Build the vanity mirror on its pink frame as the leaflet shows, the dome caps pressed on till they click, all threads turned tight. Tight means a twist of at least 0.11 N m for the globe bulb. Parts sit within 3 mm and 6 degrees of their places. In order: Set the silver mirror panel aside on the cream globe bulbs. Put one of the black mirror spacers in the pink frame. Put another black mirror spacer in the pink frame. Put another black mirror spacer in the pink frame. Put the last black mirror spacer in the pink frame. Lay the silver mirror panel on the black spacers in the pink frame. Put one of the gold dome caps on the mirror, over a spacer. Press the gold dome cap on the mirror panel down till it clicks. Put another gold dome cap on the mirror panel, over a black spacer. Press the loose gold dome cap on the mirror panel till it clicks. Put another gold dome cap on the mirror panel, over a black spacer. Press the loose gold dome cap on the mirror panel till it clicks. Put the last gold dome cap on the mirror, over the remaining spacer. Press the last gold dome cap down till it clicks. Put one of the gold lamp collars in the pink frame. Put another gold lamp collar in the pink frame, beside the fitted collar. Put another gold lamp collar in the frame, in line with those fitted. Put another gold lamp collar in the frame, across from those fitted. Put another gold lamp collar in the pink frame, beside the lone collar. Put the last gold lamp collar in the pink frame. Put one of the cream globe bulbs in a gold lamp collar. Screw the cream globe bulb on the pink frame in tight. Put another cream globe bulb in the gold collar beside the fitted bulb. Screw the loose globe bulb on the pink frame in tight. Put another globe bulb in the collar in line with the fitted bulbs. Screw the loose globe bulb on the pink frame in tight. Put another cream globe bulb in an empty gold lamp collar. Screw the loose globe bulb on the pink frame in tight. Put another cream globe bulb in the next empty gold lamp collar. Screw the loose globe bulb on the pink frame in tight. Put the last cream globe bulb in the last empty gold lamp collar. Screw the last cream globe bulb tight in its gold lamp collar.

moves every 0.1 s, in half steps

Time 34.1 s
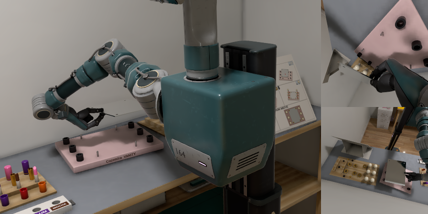C519 R441626622580483558514599510000t515542624i523553626m506556624r490543556l478542551e465566581

R501540498e493548497
R501532498e496544499
R501520498e501534498
hold
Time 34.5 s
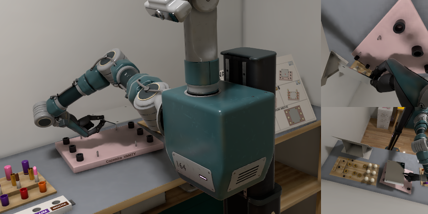C519 R441632622580483558513599510000t515542624i523553626m506556624r490543556l478542551e465574581

hold
hold
hold
hold
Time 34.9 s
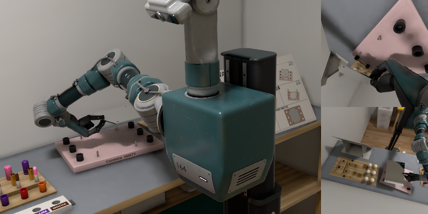C519 R441632622580483558513599510000t515542624i523553626m506556624r490543556l478542551e466574581

R507488503
R514476508503502499500
R528470521503506499500
R539474532501508498500
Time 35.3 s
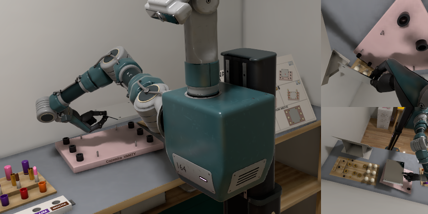C519 R443628624580482557514598511000t515542624i523553626m506556624r490543556l478542551e468572582

R558478550501510498500
R570482559501510498500
R583486570503512499500
R587492574501514498500
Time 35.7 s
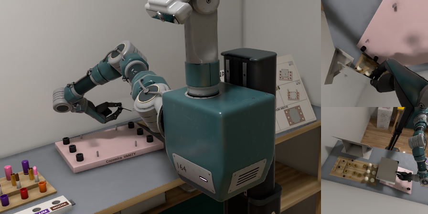C519 R459625637585481549516598510000t515542624i523553626m506556624r490543556l478542551e475568583

R589496576501516498500
R587500576501514498500
R582502572503512499500
R578504566503512499500
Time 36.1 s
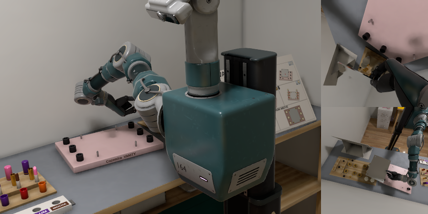C519 R474625651589480541518598509000t515542624i523553626m506556624r490543556l478542551e478570584

R565506555501510498500
R552508543501508498500
R534510528500504500500
R522512515500502500500
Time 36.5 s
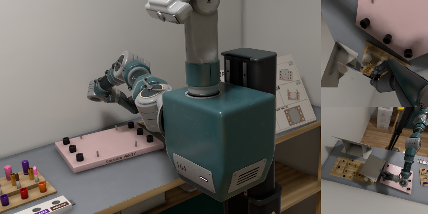C519 R486627662591480535519598508000t515542624i523553626m506556624r490543556l478542551e477576585

R511506504
hold
hold
hold
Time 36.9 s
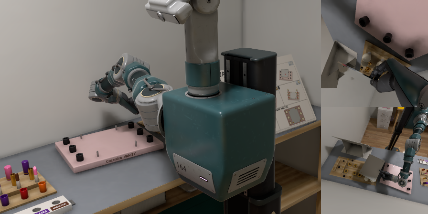C519 R487628663591480535519598507000t515542624i523553626m506556624r490543556l478542551e477578585

R503498493
hold
hold
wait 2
R502496490
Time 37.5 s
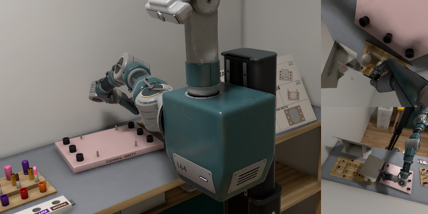C519 R487628663591480535519598507000t515542624i523553626m506556624r490543556l478542551e477578585

hold
hold
hold
R500506494499502504500
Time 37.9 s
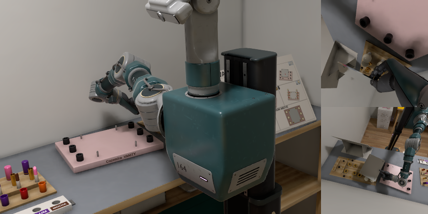C519 R487628662591480535519598507000t515542624i523553626m506556624r490543556l478542551e477578585

R498518493497502507500t508536479i494476487
R498528493495500513500
R498532493494500517500
R503530493493500523500
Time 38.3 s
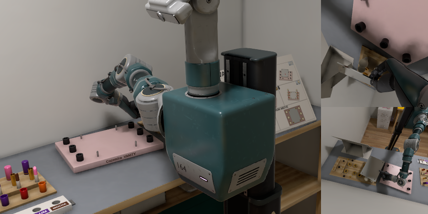C519 R487634662593489535510599504000t514542624i524553626m506556624r490543556l478542551e478580586

R502528494492500527500
R505522493489500530500
R502520494488500532500
R502516494489500530500
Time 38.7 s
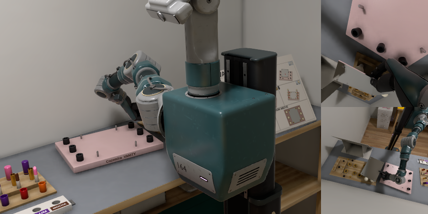C519 R487641662593514535487599496000t515543623i524553626m506556624r490543556l478542551e485578587

R500514496489500528500
R501512496492500521500
R501508496494500515500
R500504494496500509500
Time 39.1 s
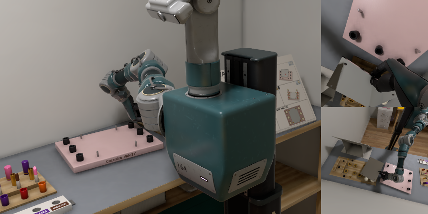C519 R487644662590528534474596491000t516544623i525555626m506556625r490543556l478542551e491578588

Rt507533480i493474486
hold
R500500496
hold
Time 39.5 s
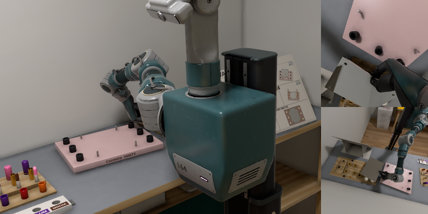C519 R487644662590529534473596490000t516544623i524555626m506556625r490543556l478542551e492577588

Rt503517492i497486494m500493497
Rt500499500i500499500m500499500
Ri500501500m500501500
Rt500499500i499502500m500502500
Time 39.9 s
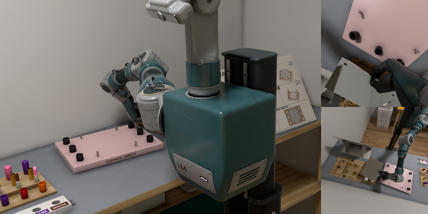C519 R487644662590529534473596490000t515542623i525556627m506557625r490543556l478542551e491578588

Rt500499500i499502500m500502500
Rt500498500i500502500m500503500
Rt500490500i500508499m500508500r500500503l500499503
Rt500488500i500507499m500506500r500499504
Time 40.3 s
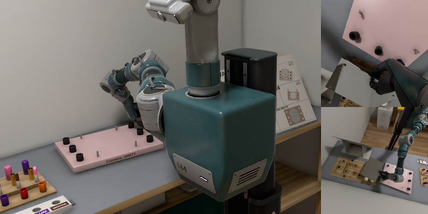C519 R487644662590529533473596490011t515536624i524561626m506563625r490543557l478541552e491578588

Rt500489500i500505499m500503500r500498507l501498506
Rt500496501l500499503
Rr500501503l500500503
Rr500500502l500500502
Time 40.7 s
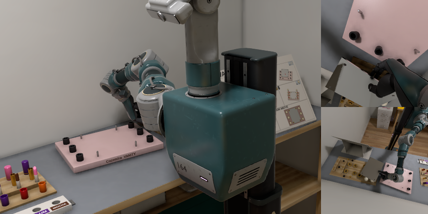C519 R487644662590529533473596490020t515529624i524565625m506564625r490542563l478540557e492578588

Rr500500502
R501496496r500499503
R494496493r500499501l501500501
R483498489r500499501
R466496483
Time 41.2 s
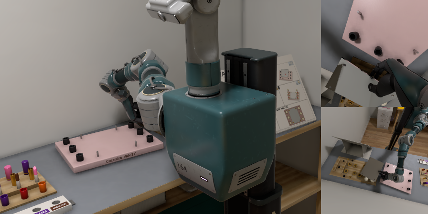C519 R485644661590529533473596490020t515529625i524565625m506564625r490540566l479540559e491578588

R453492478l500499501
R453472478
R468444482
R485428488
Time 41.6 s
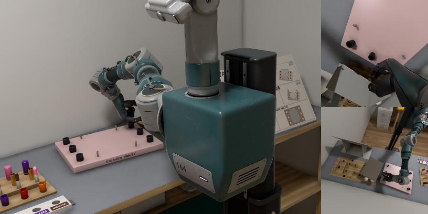C519 R476639658589529534473596490020t515529625i524565625m506564625r490540566l479539559e487575587

R498432493
R500452496
hold
R500494496
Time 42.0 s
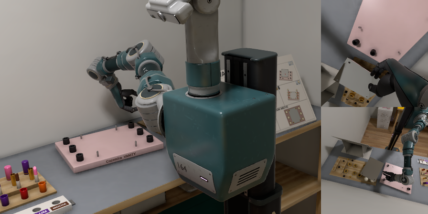C519 R476629658589529534472596490020t515529625i524565625m506564625r490540566l479539559e488569586

hold
hold
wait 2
R501498498
hold
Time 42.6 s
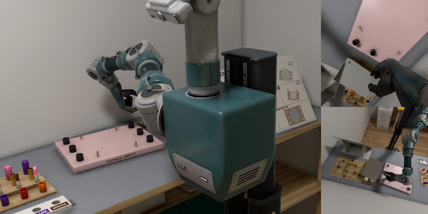C519 R476629658590529533473596490020t515529625i524565625m506564625r490540566l479539559e488570586

R499500497
hold
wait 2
Rt500499500i500502501
Rt500490502i499512503m500492494
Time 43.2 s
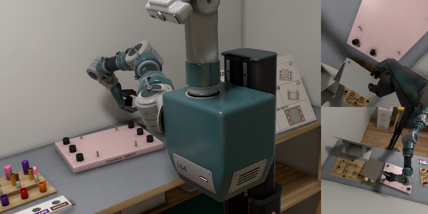C519 R476629658590529533473596490020t515529625i524565626m506564625r490540566l479539559e488570586

Rt500476502i496526502m499482477
Rt500465499i493534498m500480461
Rt500468497i493528496m500489459
Ri497516496m501497476
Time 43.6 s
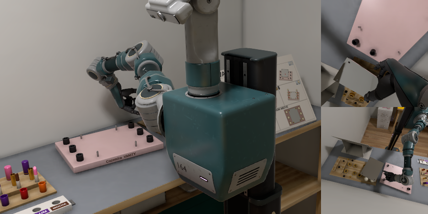C519 R476629658590529533473596490060t515496625i518600626m505543586r490540566l479539559e488570586

Ri497506498m501499490
Rm500500496
hold
R501494496m500501498
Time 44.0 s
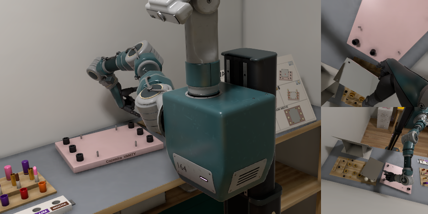C519 R476629658590529533473596490072t515488623i515606624m506543575r490540566l479539559e488570586

R501486496e488490498
R501470496e487478499
R500456494e491466501
R500446494e494460500
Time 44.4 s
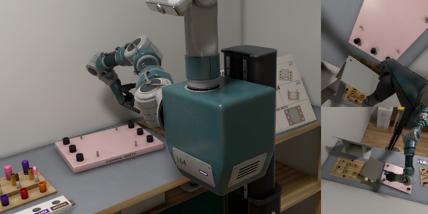C519 R476625658590529534473596490072t515488623i515606624m506544575r490540566l479539559e488564586

R500440494e492454499
R500446496e489460500
R501450496e489462500
R501452496e489462500
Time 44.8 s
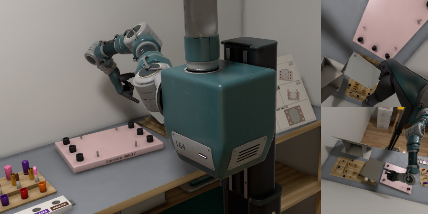C519 R476614658590529534473596490072t515488623i515606624m506544575r490540566l479539559e488554586

R501450496e489460500
R500450494e489460500
R500452494e489462500
R500458496e489466500
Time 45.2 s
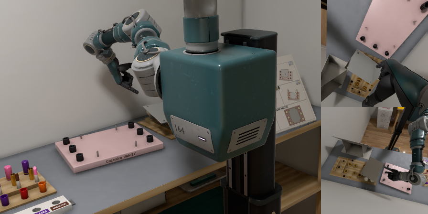C519 R476603658590529534473596490072t515488623i515606624m506544575r490540566l479539559e488544586

R501468496e489474502
Re489490500
hold
R498498495
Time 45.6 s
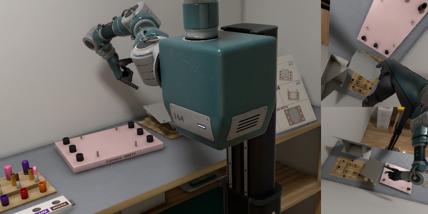C519 R476600658590529533473596490072t515488623i515606624m506544575r490540566l479539559e488539586

R500494496
hold
hold
B499500500
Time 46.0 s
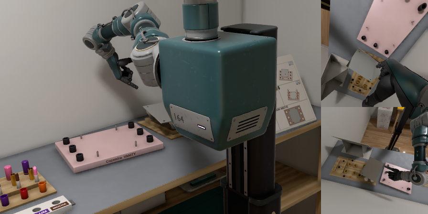C519 R476599658590529533473596490072t515488623i515606624m506544575r490540566l479539559e488539586

B496500500
B492499500
B487499500
B482499499
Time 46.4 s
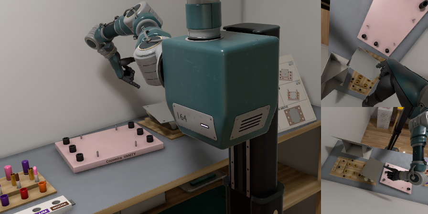C519 R479599661590529534473596490072t515488623i515606624m506544575r490540566l479539559e490539588

B477499499
B472498499
B468498500
B464498500
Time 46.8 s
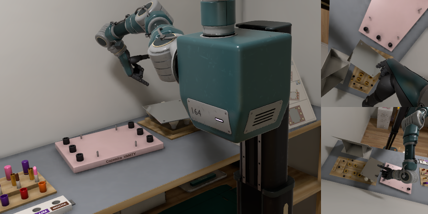C519 R488599668590529533473596490072t515488623i515606624m506544575r490540566l479539559e498539595

B460498500
B456497499
B453497499
B450497499
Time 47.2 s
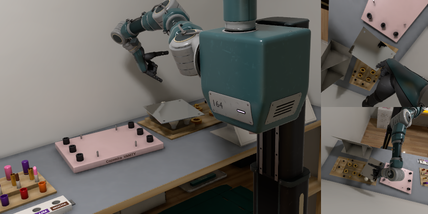C519 R503599680590529533473596490072t515488623i515606624m506544575r490540566l479539559e512539606

B447497499
B444496499
B442496499
B440496499
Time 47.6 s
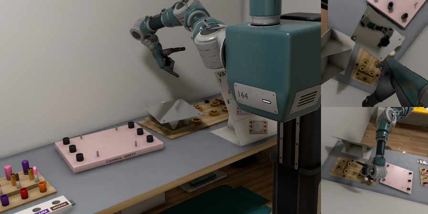C519 R521599694590529533473596490072t515488623i515606624m506544575r490540566l479539559e530539620

B438496499
B437496499
B436496499
B436496499
